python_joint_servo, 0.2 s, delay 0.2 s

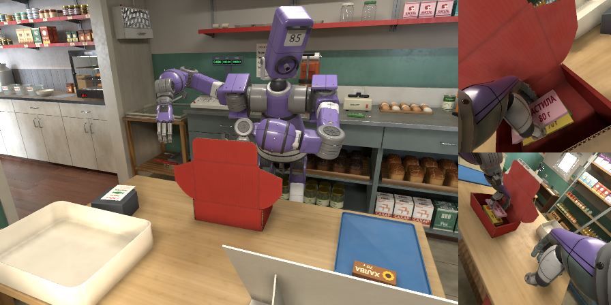R joints 89 120 -56 126 113 -50 -14, 352 -407 221, 1 -1 -100, 94 34 1, 37, tips 15 21 125, 21 73 125, 4 73 125, -13 73 121. L joints 103 8 -79 98 43 -96 79, 500 -94 90, -11 1 -99, -99 6 11, 51, tips 15 -11 124, 24 -77 125, 7 -77 125, -10 -44 55. Torso joints 379. Base. Camera 1398 163 580, -90 -27 -34, -28 96 -3
right.servo_j([1.558, 2.094, -0.973, 2.193, 1.975, -0.873, -0.236])
right.gripper.move(0.037)
right.move_thumb(0.015, 0.021, 0.125)
right.move_index(0.021, 0.073, 0.125)
right.move_middle(0.004, 0.073, 0.125)
right.move_ring(-0.013, 0.073, 0.121)
left.servo_j([1.796, 0.142, -1.386, 1.715, 0.753, -1.668, 1.385])
left.gripper.move(0.051)
left.move_thumb(0.015, -0.011, 0.124)
left.move_index(0.024, -0.077, 0.125)
left.move_middle(0.007, -0.077, 0.125)
left.move_ring(-0.010, -0.044, 0.055)
torso.move(0.379)
base.move(0.000, 0.000, 0.000)

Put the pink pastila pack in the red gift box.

right.servo_j([1.558, 2.094, -0.974, 2.193, 1.975, -0.871, -0.237])
right.move_thumb(0.014, 0.021, 0.124)
left.servo_j([1.733, 0.155, -1.435, 1.696, 0.684, -1.598, 1.397])
left.gripper.move(0.036)
left.move_thumb(0.016, -0.023, 0.123)
left.move_index(0.024, -0.069, 0.124)
left.move_middle(0.006, -0.072, 0.124)
